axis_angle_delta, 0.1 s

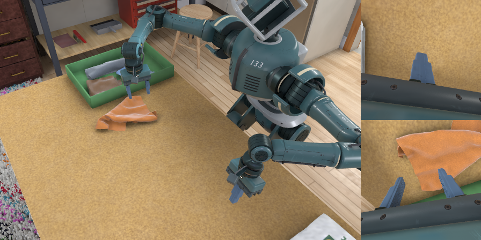R 456 -242 113, -6 0 -100, 98 -20 -6, 66. L 428 372 119, 27 -1 -96, 0 -100 1, 0. Base. Camera 871 787 999, -37 -62 -69, -86 51 1

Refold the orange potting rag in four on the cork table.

right position: 0.2 2.9 -1.7; rotation: -0.10 -0.59 -0.80 2.8
left position: 0.0 0.0 0.0; gripper: 0.4
base: 0.0 0.0 0.0
